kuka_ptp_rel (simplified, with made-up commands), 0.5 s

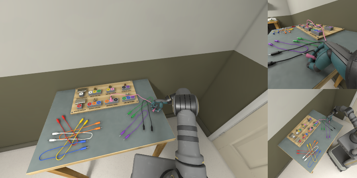R joints -5 61 -20 76 67 92 -81, 463 98 3, -66 39 -64, 51 86 0, 2, tips 14 28 90, 15 47 92, 5 38 52. Torso joints 541. Base. Camera 20 171 655, 69 10 -71, 15 -99 0

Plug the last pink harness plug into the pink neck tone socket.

PTP_REL {A1 0.17, A2 0.41, A3 0.12, A4 -0.32, A5 -0.01, A6 -0.08, A7 -0.09}
GRIP(0.0)
SET_thumb({thumb_x -0.5, thumb_y 2.2, thumb_z -1.0})
SET_index({index_x 0.0, index_y -2.0, index_z -1.0})
